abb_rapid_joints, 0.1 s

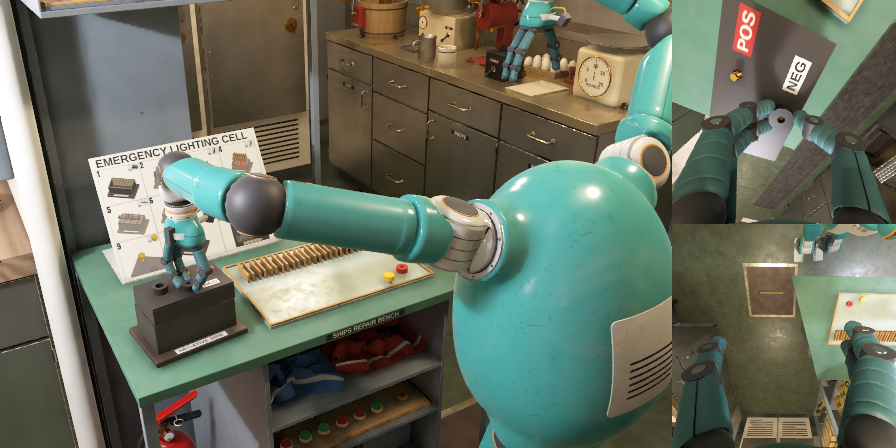R joints 155 79 -104 92 135 -114 -44, 328 -271 457, 0 0 -100, 0 100 0, 126, tips 0 -75 146, 12 74 147, -12 74 147. L joints 107 98 -108 85 -71 80 -156, 417 543 139, 0 1 -100, -93 -36 0, 19, tips 0 18 145, 12 -18 146, -12 -19 146. Torso joints 483. Base. Camera -717 938 843, 75 -49 -45, -55 -83 -1
T_ROB_R: MoveAbsJ [155.2,79.4,-103.8,91.7,135.1,-114.3,-44.0], vmax, fine, tool0;
T_ROB_R: g_MoveTo 126.1;
T_ROB_R: Set_thumb [0.0,-74.9,145.6];
T_ROB_R: Set_index [11.5,73.6,146.7];
T_ROB_R: Set_middle [-11.5,73.6,146.7];
T_ROB_L: MoveAbsJ [107.3,98.0,-108.1,84.9,-71.0,80.2,-155.6], vmax, fine, tool0;
T_ROB_L: g_MoveTo 19.4;
T_ROB_L: Set_thumb [0.0,18.0,145.2];
T_ROB_L: Set_index [11.5,-17.9,146.2];
T_ROB_L: Set_middle [-11.5,-19.2,146.2];
Set_torso [482.7];
Set_base [0.0,0.0,0.0];

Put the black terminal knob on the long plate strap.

T_ROB_L: MoveAbsJ [107.0,97.4,-108.0,83.9,-70.4,80.6,-147.2], vmax, fine, tool0;
T_ROB_L: g_MoveTo 24.1;
T_ROB_L: Set_thumb [0.0,21.0,145.2];
T_ROB_L: Set_index [11.5,-20.9,146.2];
T_ROB_L: Set_middle [-11.5,-22.2,146.2];
